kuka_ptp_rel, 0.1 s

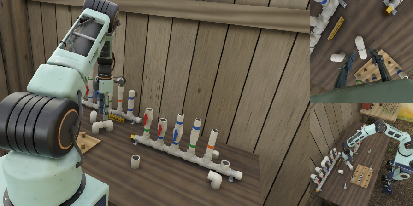R joints -19 53 15 74 -15 56 70, 561 286 106, -1 -1 -100, -54 -84 1, 56. Torso joints 394. Base. Camera -177 -302 564, 85 36 -37, 43 -89 12

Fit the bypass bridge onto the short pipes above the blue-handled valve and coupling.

PTP_REL {A1 -0.02, A2 0.35, A3 -0.09, A4 -0.05, A5 -0.03, A6 -0.31, A7 -0.03}
